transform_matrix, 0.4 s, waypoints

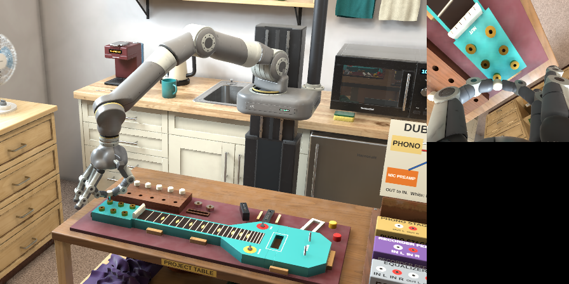R 699 -341 70, 4 -3 -100, 75 -65 5, 12, tips 0 -20 157, 30 106 172, 0 15 159, -30 95 176. Base. Camera 1970 448 809, -88 -31 -35, -34 94 2
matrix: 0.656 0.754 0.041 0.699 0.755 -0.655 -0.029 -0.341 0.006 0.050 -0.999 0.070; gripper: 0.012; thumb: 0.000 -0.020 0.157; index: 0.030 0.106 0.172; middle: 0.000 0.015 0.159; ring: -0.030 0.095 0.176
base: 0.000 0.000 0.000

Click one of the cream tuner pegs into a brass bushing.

matrix: 0.655 0.754 0.041 0.699 0.755 -0.655 -0.028 -0.340 0.006 0.049 -0.999 0.050; gripper: 0.000; thumb: 0.000 -0.002 0.147; index: 0.030 0.108 0.170; middle: 0.000 -0.016 0.138; ring: -0.030 0.094 0.176
